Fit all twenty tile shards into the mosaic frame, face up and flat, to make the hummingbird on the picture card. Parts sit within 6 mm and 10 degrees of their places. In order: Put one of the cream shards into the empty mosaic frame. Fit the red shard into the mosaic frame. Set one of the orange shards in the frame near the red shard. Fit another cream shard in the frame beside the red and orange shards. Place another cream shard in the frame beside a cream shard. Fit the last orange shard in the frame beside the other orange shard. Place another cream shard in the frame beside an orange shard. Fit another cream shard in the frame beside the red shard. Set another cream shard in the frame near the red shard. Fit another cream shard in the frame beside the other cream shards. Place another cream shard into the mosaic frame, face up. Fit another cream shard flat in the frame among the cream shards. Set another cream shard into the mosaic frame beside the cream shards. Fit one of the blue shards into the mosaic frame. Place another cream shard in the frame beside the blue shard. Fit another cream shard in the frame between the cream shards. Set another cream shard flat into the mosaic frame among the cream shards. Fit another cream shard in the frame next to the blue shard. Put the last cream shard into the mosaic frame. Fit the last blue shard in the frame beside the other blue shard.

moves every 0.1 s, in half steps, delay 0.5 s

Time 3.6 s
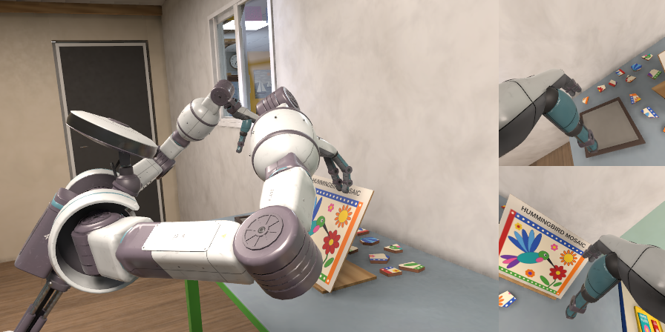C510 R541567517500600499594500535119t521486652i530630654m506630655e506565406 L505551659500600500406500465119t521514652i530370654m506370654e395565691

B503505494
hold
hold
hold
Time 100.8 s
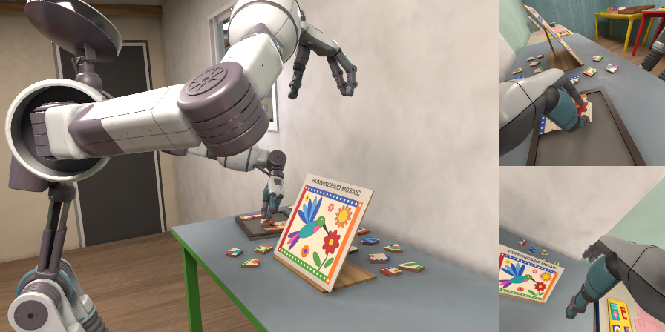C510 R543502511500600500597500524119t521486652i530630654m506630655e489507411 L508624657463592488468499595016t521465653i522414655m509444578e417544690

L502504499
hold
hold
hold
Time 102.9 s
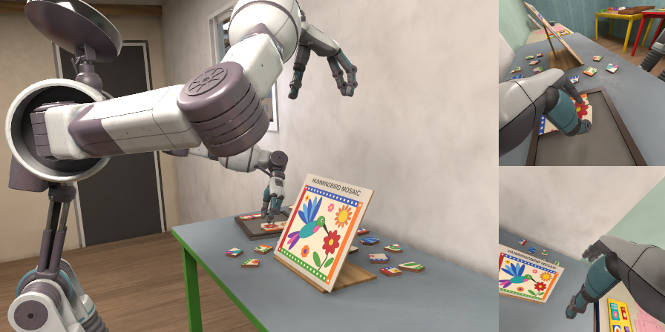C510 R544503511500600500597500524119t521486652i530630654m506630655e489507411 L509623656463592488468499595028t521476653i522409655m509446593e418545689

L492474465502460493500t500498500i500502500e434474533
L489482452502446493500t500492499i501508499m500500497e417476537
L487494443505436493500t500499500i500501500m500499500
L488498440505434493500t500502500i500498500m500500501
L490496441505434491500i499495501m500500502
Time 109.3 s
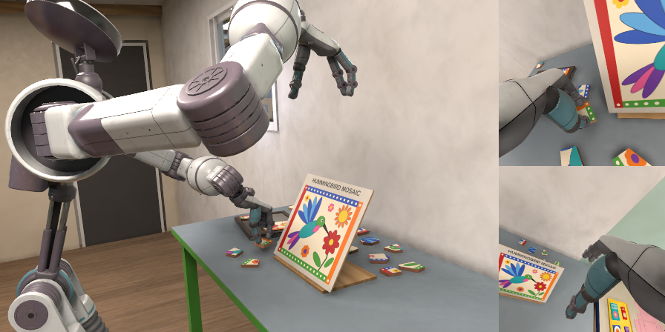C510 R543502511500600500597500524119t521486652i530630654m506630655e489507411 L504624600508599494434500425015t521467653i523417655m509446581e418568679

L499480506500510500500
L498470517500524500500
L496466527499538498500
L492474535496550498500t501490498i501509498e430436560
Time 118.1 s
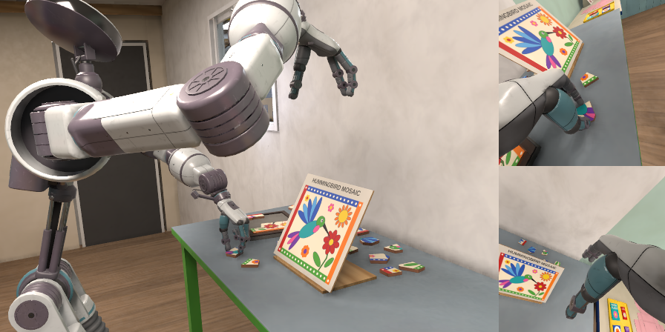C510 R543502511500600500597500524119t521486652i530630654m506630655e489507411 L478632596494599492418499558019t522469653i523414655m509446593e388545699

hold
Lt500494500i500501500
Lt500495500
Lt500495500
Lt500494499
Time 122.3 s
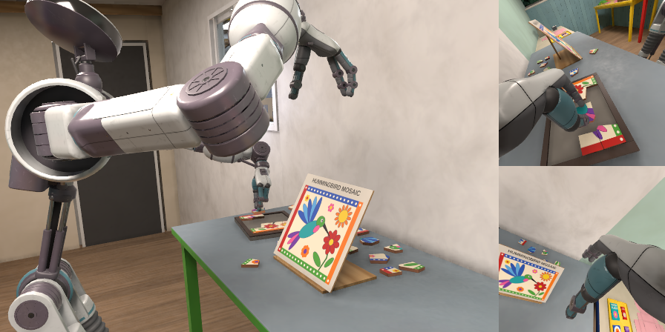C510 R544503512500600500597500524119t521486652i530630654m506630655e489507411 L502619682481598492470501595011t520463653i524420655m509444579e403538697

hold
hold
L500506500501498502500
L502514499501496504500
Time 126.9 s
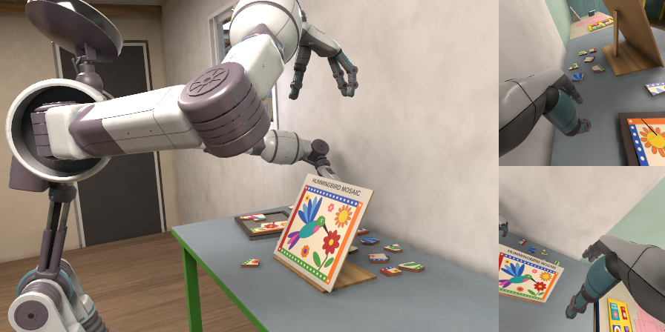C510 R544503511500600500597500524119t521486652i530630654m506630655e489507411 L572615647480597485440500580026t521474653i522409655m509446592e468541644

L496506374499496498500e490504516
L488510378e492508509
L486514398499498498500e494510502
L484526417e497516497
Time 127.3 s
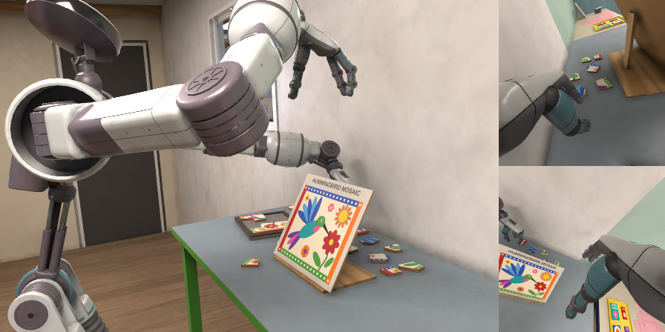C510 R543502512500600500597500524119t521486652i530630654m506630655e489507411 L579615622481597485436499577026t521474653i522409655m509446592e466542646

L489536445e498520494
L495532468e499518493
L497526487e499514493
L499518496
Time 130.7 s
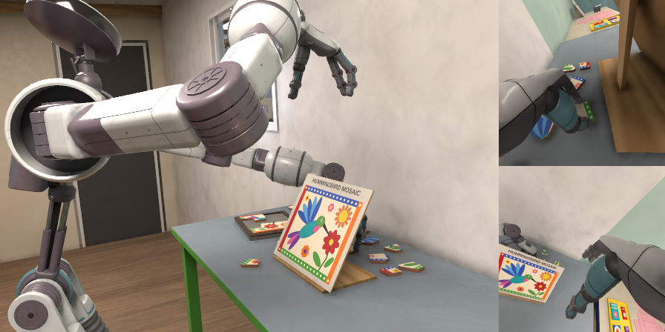C510 R543503511500600500597500524119t521486652i530630654m506630655e489507411 L576631588481597484435500576022t522469654i522408655m509446592e466551642

Lt499495500
Lt499493499
Lt499492499
hold
Lt499499499i500502500
Lt500493498i501509499m500500499
Lt501486495i502515497m500501496
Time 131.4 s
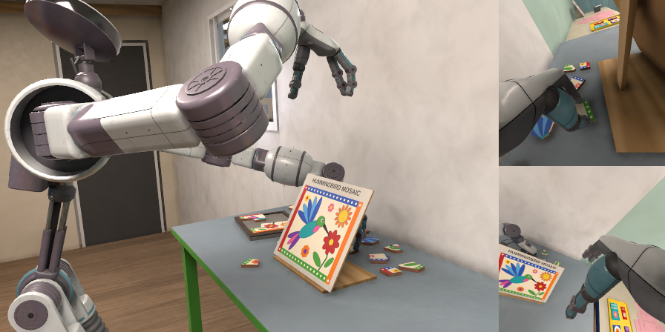C510 R543502511500600500597500524119t521486652i530630654m506630655e489507411 L576631588481597484435500576018t522465654i522408655m509446592e466551642

Lt501480494i503519496
Lm500500496
L500502500m500500496
L500496500m500500496
L500484500m500500496
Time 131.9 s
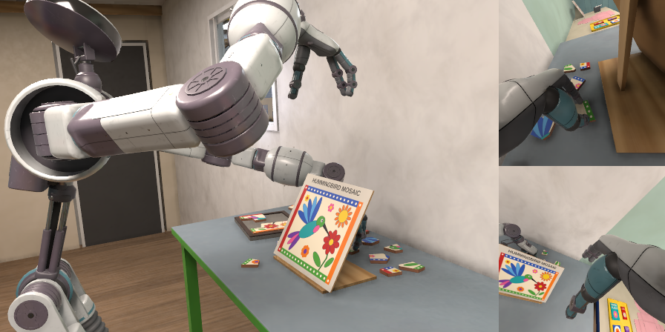C510 R543502511500600500597500524119t521486652i530630654m506630655e489507411 L576631588481597484435500576015t522463654i522410655m509446592e466551642

L500472500t500487496i501513497m500500496
L499468498t500492498i500508499m500500496
L497472500m500500497e502478512
L500482500m500499498
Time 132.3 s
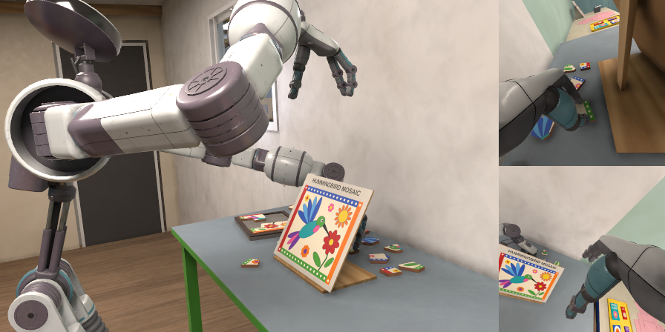C510 R543503511500600500597500524119t521486652i530630654m506630655e489507411 L576631588481597484435500576014t522462653i522410655m509446586e466551642

L501492502m500499498
L500502500
hold
hold
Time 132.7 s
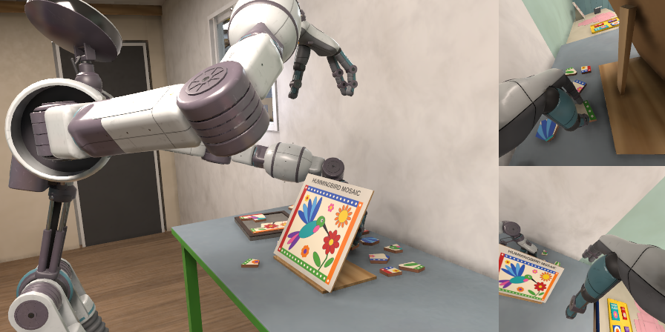C510 R543502511500600500597500524119t521486652i530630654m506630655e489507411 L575625588481597484435500576013t521462653i522410655m509446581e465547645

L496488508
L490476519500502500500
L480462545500504500500t501491497i501509498m500499500
L465458567500508500500t501492498i501508498
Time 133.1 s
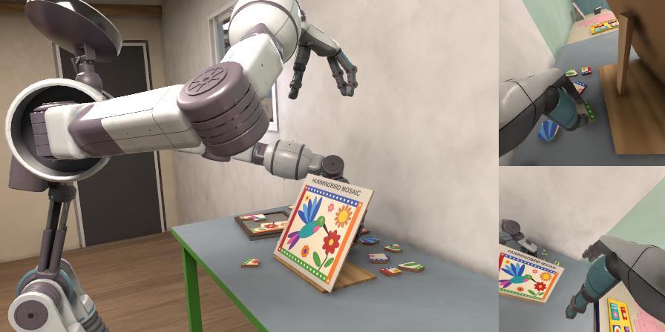C510 R544502511500600500597500524119t521486652i530630654m506630655e489507411 L576624588481597484435500576014t521462653i522410655m509445579e465546645

L451462592498510501500t501491497i501509498e455480568
L441476602498510501500t501489497i501511498e450484569
L435490607498512501500t501487497i502513498e445492565
L432496604498512504500t501485496i502515497e444498561
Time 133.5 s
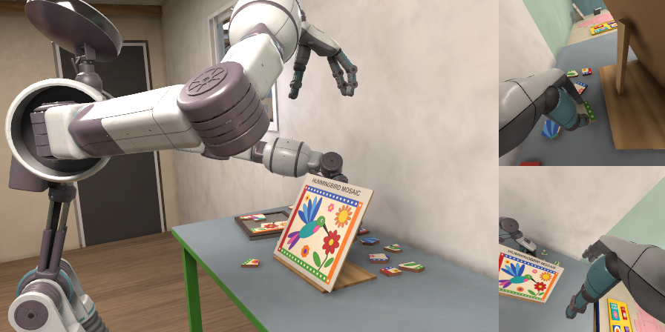C510 R544502511500600500597500524119t521486652i530630654m506630655e489507411 L574620590481597485436500577014t521462653i522410655m509445579e464545648

L427500600498512504500t501483495i502517496e443500557
L423502596500514503500t502481494i503518496e440498554
L422498594500514503500e439494552
L417502591498514504500e439496549
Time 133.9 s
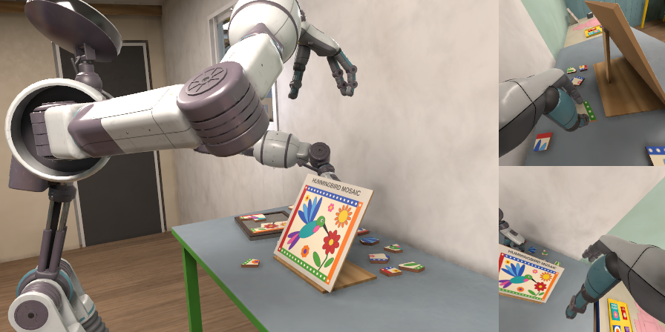C510 R543502512500600500597500524119t521486652i530630654m506630655e489507411 L562613613481597486442501582015t521462653i522410655m509444579e452541665

L413504589498514504500e435496547
L413498586500514503500e433492544
L409500582500514503500e432492543
L404504578498512504500e430492541
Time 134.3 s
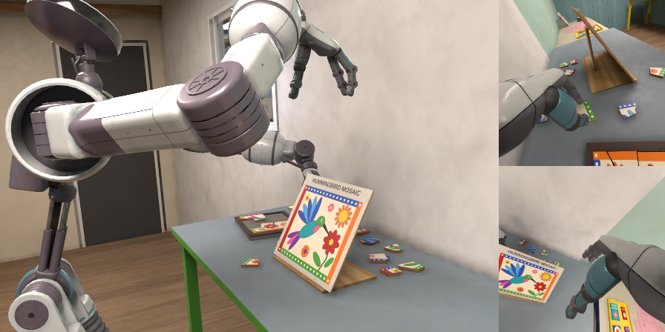C510 R544502511500600500597500524119t521486652i530630654m506630655e489507411 L546613634479597487450500587014t521462653i523410655m509444579e439540677

L403502577498512504500e428490538
L403500574500514503500e428488535
L401504568499514506500e432490530
L402510564498516507500e438494525
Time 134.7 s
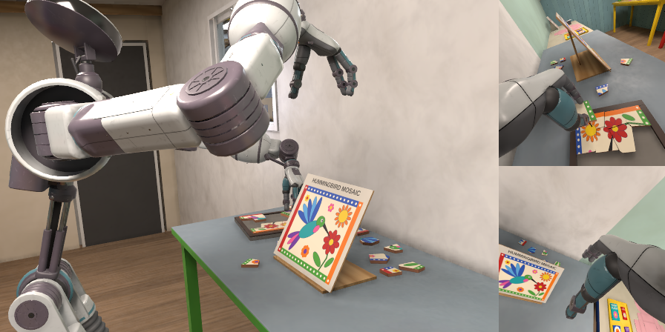C510 R543502512500600500597500524119t521486652i530630654m506630655e489507411 L527613652477597489459500591014t522462653i523410655m509444579e424539688

L417516557497516505500e454496517
L431526545498514507500
L457530532496512508500
L475532520496510508500
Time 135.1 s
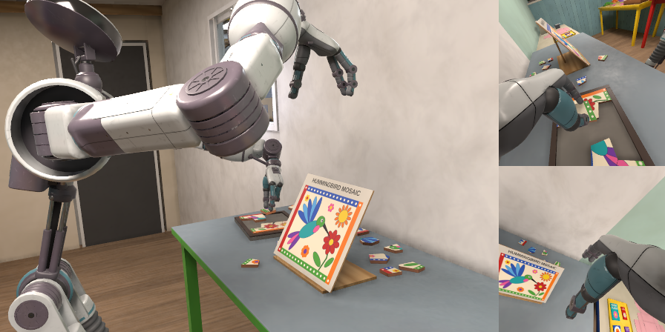C510 R543503512500600500597500524119t521486652i530630654m506630655e489507411 L509614666475596491467500594014t522462653i523410655m509444579e412537694

L492528509497508505500
L500518503500506503500t501487496i501513497
L500510500t500492498i500508499m500500499
hold
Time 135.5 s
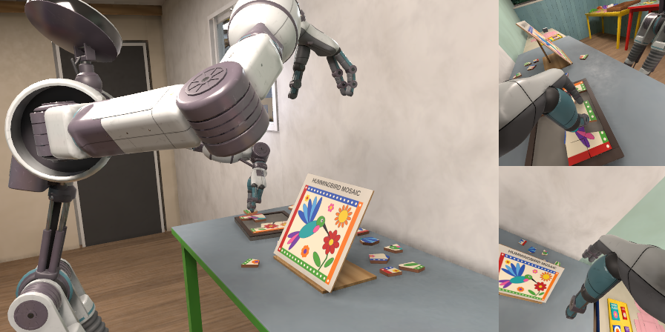C510 R543502512500600500597500524119t521486652i530630654m506630655e489507411 L491618678470595492477501597014t522462653i523410655m509444579e400537698

hold
Lt501492498
hold
hold
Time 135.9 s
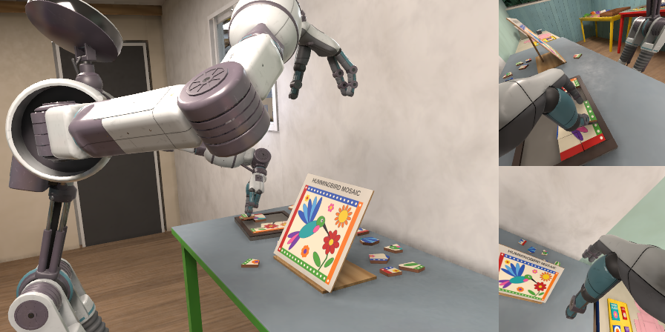C510 R544503511500600500597500524119t521486652i530630654m506630655e489507411 L490622679467594492482502598014t521462653i522410655m509444579e403539697

L500504497
L499510496
L499514496
L500512500
L503508503
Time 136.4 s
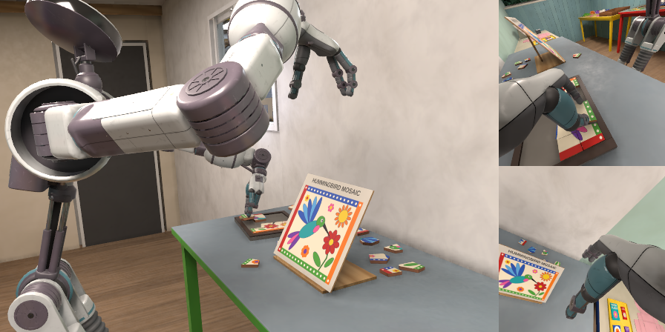C510 R543502512500600500597500524119t521486652i530630654m506630655e489507411 L490623679467594492482502598014t521462653i522410655m509444578e403539697

L504504505
L503502500
hold
hold
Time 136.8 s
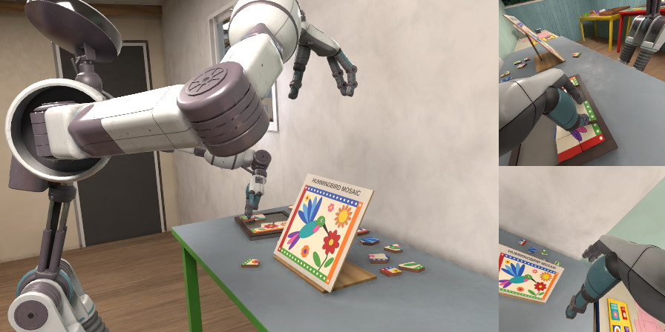C510 R543503511500600500597500524119t521486652i530630654m506630655e489507411 L490624678467594492482502598014t521462653i522410655m509444578e403540696

L499502498
hold
hold
hold
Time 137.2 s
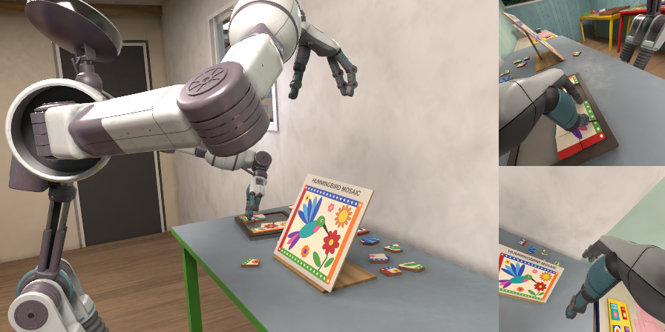C510 R544503512500600500597500524119t521486652i530630654m506630655e489507411 L490626679467594492482502598014t521462653i522410655m509444578e404541696

L500502500m500500501
L500504500t500498499i500505499m500501504
Lt500508500i500500499m500502509
Lt500514500i500497500m500501508
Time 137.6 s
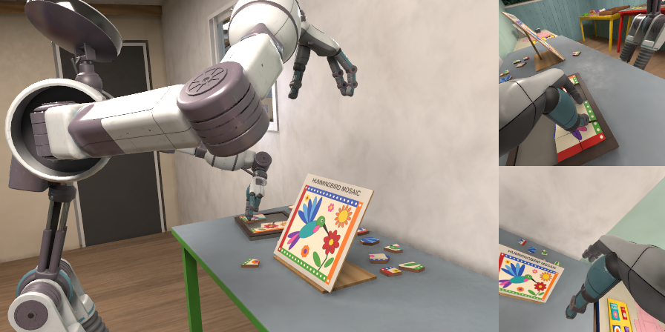C510 R543503512500600500597500524119t521486652i530630654m506630655e489507411 L490626678467594492482502598014t521462653i522410655m509444578e404541696

L500494500t500515500i499495500m499500508
L500490500t500510500m499499507
L500484500t500504500i500499500
L500482500
L500486500t500499500m500500501
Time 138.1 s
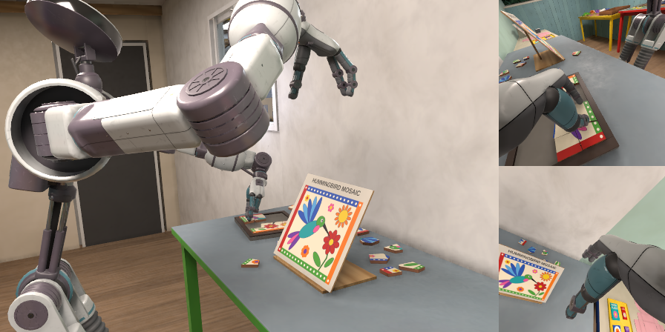C510 R543503511500600500597500524119t521486652i530630654m506630655e489507411 L490627678467594492482502598017t521466653i522411654m509446584e404541696

Lt500499500
hold
L500500500
hold
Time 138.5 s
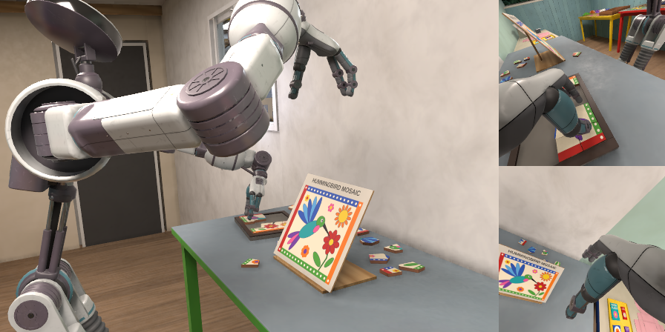C510 R543503511500600500597500524119t521486652i530630654m506630655e489507411 L490625678467594492482502598032t521478653i521406655m508446592e403540696

hold
L493490495502502499500t500497500i500504500
L483480485502508499500t500495500i500505500e486482509
L464472465500522497500i500505500e476478512
L442470441500536497500t500496500i500505500e469480512
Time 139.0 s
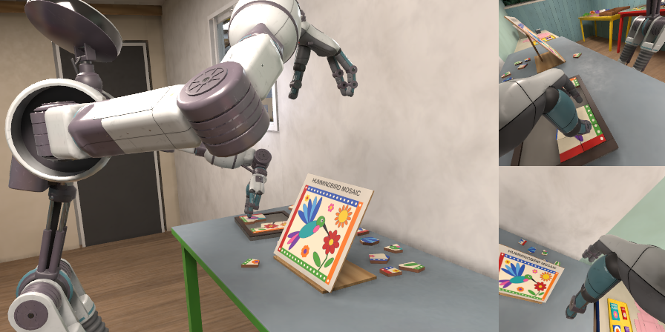C510 R544503511500600500597500524119t521486652i530630654m506630655e489507411 L490623678467594492482502598031t521477653i522406655m508446593e403540697

L425478424499548496500t500496500i500504500e463484512
L417486410498556494500t500501500i500501500e469488510
L413496403498560494500t500496499i501505499m500500499e479496506
L418498399498562494500t500499500i500501500m500500501e491500502
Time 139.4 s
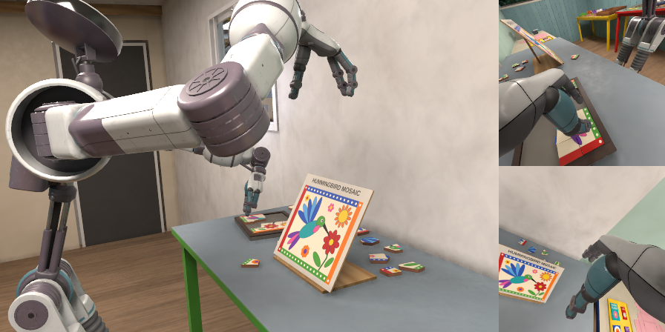C510 R544502512500600500597500524119t521486652i530630654m506630655e489507411 L487619675468595495489501599025t521473653i522411655m508446593e400537698

L425500396496564495500t500498500i500503500m501500500e507506497
L433500392495566497500t501492499i501509499m500500497e525512493
L443502389495566497500t500500501i500499500m500499500e543518486
L455500387495566497500t500501500i500497500m500500501e562522478
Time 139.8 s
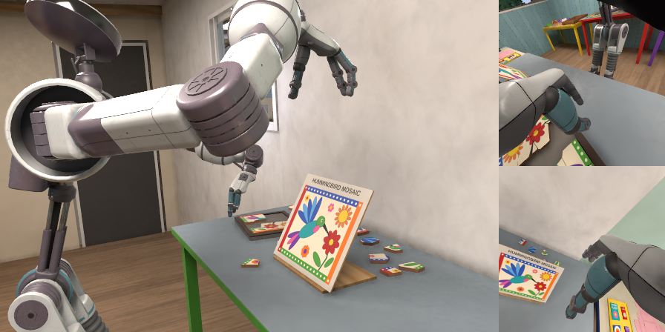C510 R543503511500600500597500524119t521486652i530630654m506630655e489507411 L472616660472596506523501597022t521472653i522414655m508446593e394534700

L472500383493566498500m500500502e584526468
L489502382493566498500e607534454
L515500385493564498500e623536439
L536500386494562499500e633532426
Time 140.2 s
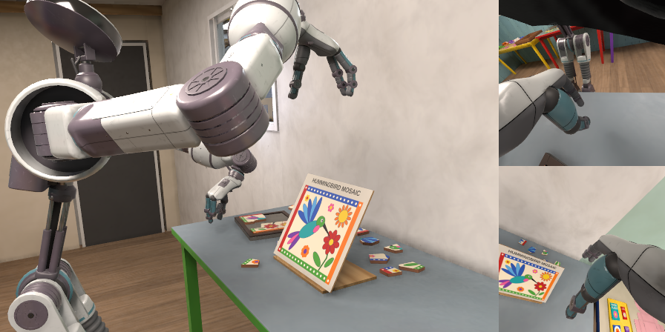C510 R543503512499600500597501524119t521486652i530630654m506630655e489507411 L456616635484597516569500572012t522466653i523420654m509446591e397536699

L551500389493558501500e643504412
L558500391493554501500e646468404
L565500396494552499500e639456398
L569500400494550499500e625448391
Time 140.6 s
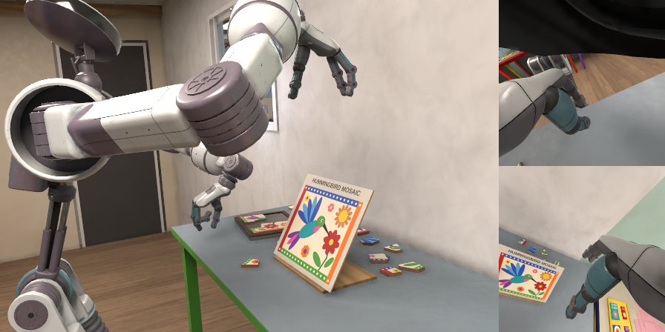C510 R543503512500600500597501524119t521486652i530630654m506630655e489507411 L454616610495598517595500531018t522469653i523415654m509446593e418542690

L578502416494540499500e603456398
L589504435494528499500e582448408
L585518459497514500500e557470428
L579522477e534492449
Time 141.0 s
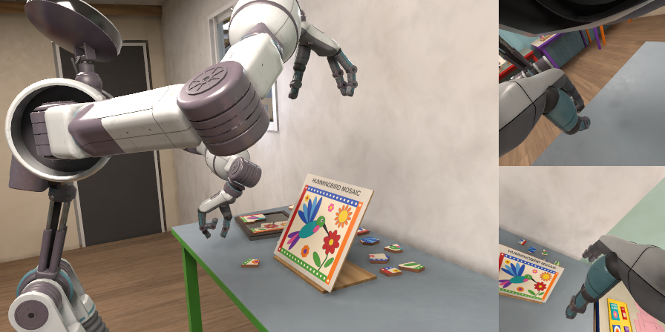C510 R544502512500600500597500524119t521486652i530630654m506630655e489507411 L467616587501599514599500489018t522469653i523415654m509446593e449539669

L552530491499500498500e516514472
L529530497e506516485
L513524500
L503518500
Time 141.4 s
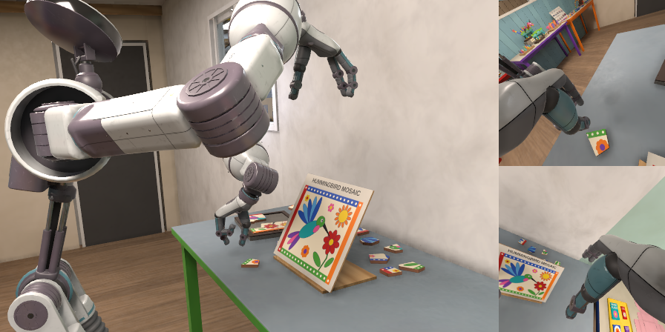C510 R544502511500600500597500524119t521486652i530630654m506630655e489507411 L485618572503599511595501468018t522469653i523415654m509446593e467529649

L497510500
hold
hold
hold
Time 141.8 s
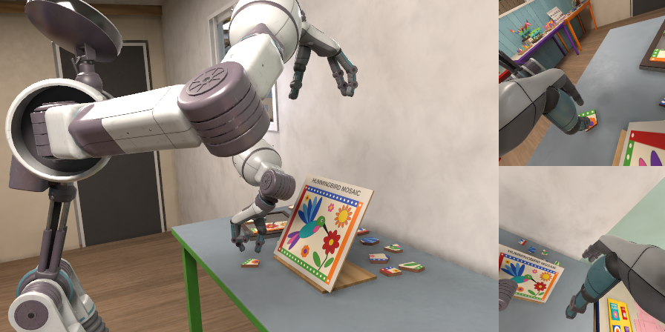C510 R544502512500600500597500524119t521486652i530630654m506630655e489507411 L493624570503599510595501467018t522469653i523415654m509446593e470532644

hold
L502510499
L503522497
L502528499500502500500
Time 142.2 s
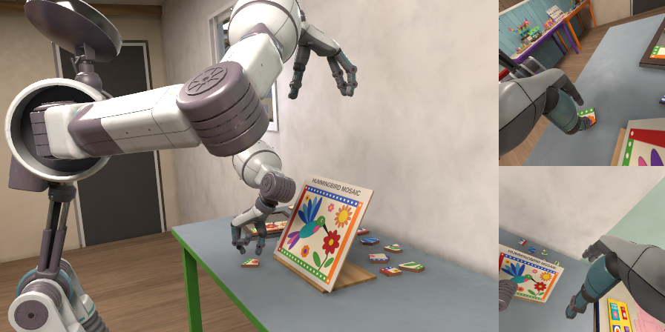C510 R543503511500600500597500524119t521486652i530630654m506630655e489507411 L493625570504599510595500467018t522469653i523415654m509446593e470533644

L502524499
L500518500
L500512500
L500506500
hold
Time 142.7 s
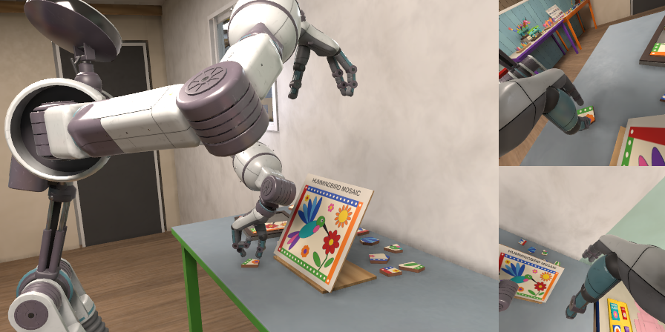C510 R543503511500600500597500524119t521486652i530630654m506630655e489507411 L493629570504599510594500467018t522469653i523415654m509446593e470535643

Lt500498500i500501500
Lt500495499i500505499m500500497
Lt500494499i500506499m500501496
Lm500500496
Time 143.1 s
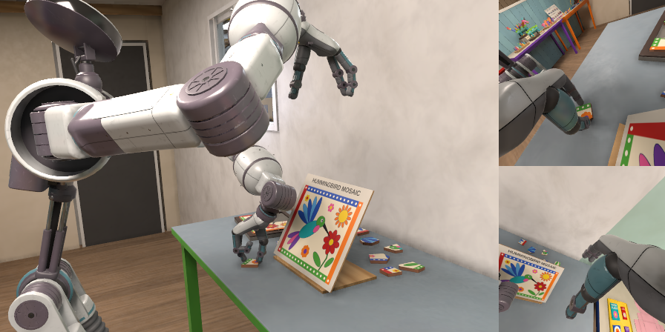C510 R543502511500600500597500524119t521486652i530630654m506630655e489507411 L493631570504599510594500467018t522469653i523415654m509446593e470537642

Lt500495499m500500496
Lt500495499i500504499m500500496
Lt500494499i501505499m500500496
L500496500t500493499i501506499
L500486500t500492499i501507499
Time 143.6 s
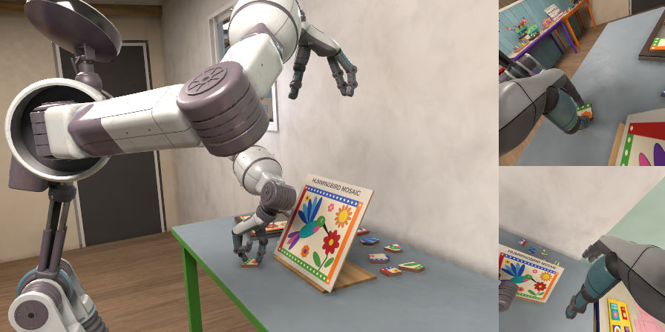C510 R543503511500600500597500524119t521486652i530630654m506630655e489507411 L493631570504599510594500467013t522466652i523419654m509446589e470537642

L500476500t501491498i501508498m500500499e502482506
L500470500t501491498i501509498m500500499e502476506
L498472501t501490497i501510497m500499498
L501474502t501489497
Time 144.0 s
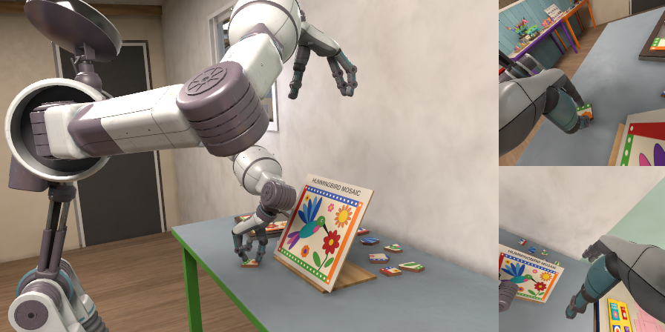C510 R543503511500600500597500524119t521486652i530630654m506630655e489507411 L493631570504599510594500467013t522465652i523419654m509446585e470537642

L500488500t501488497i502511497m500500498
L500496500t501487496i502512496m500500498
hold
Lt502485496i502514496m500499498
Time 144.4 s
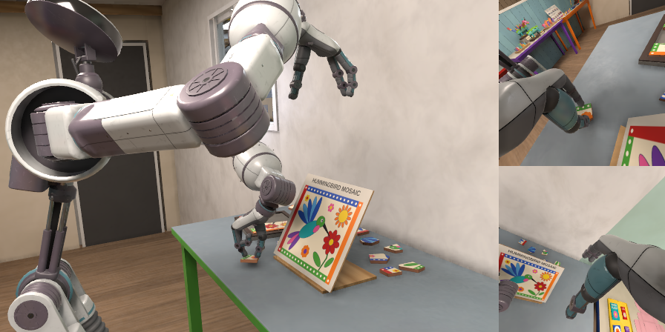C510 R543503511500600500597500524119t521486652i530630654m506630655e489507411 L493626570504599510594500467012t522465653i523419654m509446583e470534643

L500498500
L499490506500498500500
L500478518500496500500
L501466546500490500500
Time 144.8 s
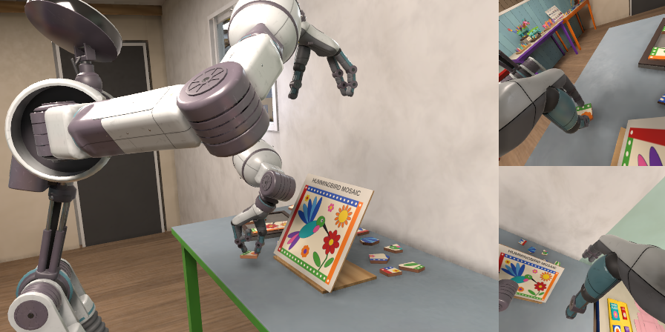C510 R544503511500600500597500524119t521486652i530630654m506630655e489507411 L493623570504599510594500467012t521465652i524419654m509445580e470532644

L500462572502482499500e464470563
L499470597502476499500e452470575
L499482609503474500500e442480578
L501492615503474500500e437488575
L502498614503474500500e437488569
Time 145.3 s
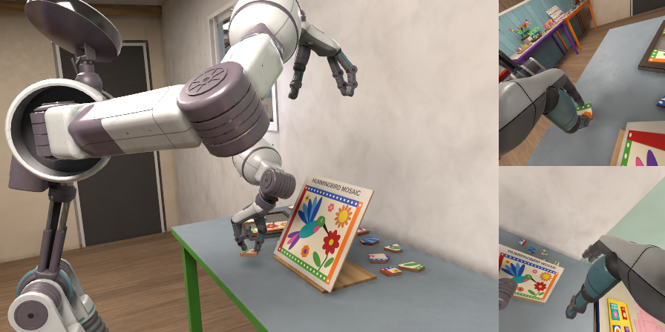C510 R544503511500600500597500524119t521486652i530630654m506630655e489507411 L493620573504599510595500469013t522464652i524419654m509444579e467530648

L501502612503474500500e438492563
L500500614506474501500e439494558
L501498615506474501500e440490554
L500500614503472500500e443492547
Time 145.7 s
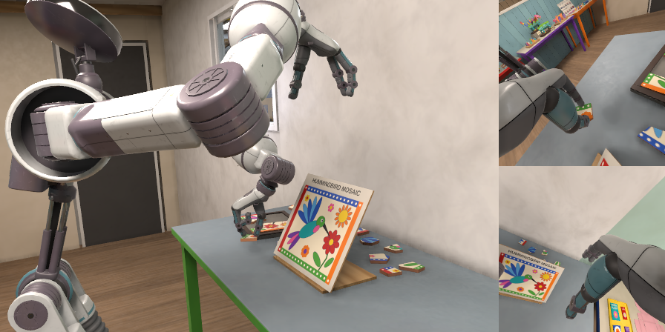C510 R543503512500600500597500524119t521486652i530630654m506630655e489507411 L493615591503599512599499483013t522464652i524419654m509444579e459526661

L500502614503472500500e444494543
L502498614504474499500e448492537
L500504611506476501500e453498531
L502506607506476501500e459500526
